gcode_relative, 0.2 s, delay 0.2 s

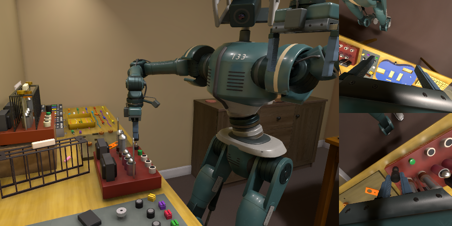R 358 -235 103, 0 0 -100, 48 88 0, 24. L 252 332 408, 0 0 -100, 0 100 0, 110. Base. Camera 767 612 437, -54 -80 -25, -83 56 2

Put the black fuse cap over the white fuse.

T1 G91 G1 X0.1 Y-0.2 Z-9.6 A0.0 B0.0 C0.0 S0.0
